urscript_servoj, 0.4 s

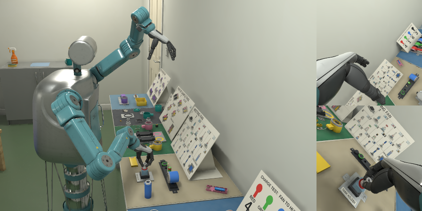R joints 43 34 -74 123 14 -79 60, 388 -69 82, 1 -1 -100, 94 34 0, 5, tips 16 36 124, 24 55 125, 6 57 124. L joints 129 0 -59 61 71 -115 55, 465 7 636, 0 0 -100, -100 0 0, 96, tips 15 12 123, 21 -106 124, 4 -106 125. Torso joints 362. Base. Camera 440 -1494 920, 1 94 -34, 100 0 2
servoj([0.7448, 0.5954, -1.2831, 2.1431, 0.2444, -1.3813, 1.0430]) # right
rq_move(243) # right
set_thumb([0.016, 0.036, 0.124]) # right
set_index([0.024, 0.055, 0.125]) # right
set_middle([0.006, 0.057, 0.124]) # right
servoj([2.2500, 0.0045, -1.0265, 1.0628, 1.2358, -2.0108, 0.9685]) # left
rq_move(0) # left
set_thumb([0.015, 0.012, 0.123]) # left
set_index([0.021, -0.106, 0.124]) # left
set_middle([0.004, -0.106, 0.125]) # left
set_torso([0.362])
set_base([0.000, 0.000, 0.0000])

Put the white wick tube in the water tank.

servoj([0.7434, 0.5956, -1.2843, 2.1395, 0.2461, -1.3785, 1.0424]) # right
rq_move(255) # right
set_thumb([0.018, 0.050, 0.119]) # right
set_index([0.022, 0.048, 0.123]) # right
set_middle([0.006, 0.053, 0.123]) # right
servoj([2.2504, 0.0040, -1.0268, 1.0602, 1.2355, -2.0101, 0.9668]) # left
rq_move(26) # left
set_index([0.017, -0.106, 0.124]) # left
set_middle([0.004, -0.059, 0.110]) # left
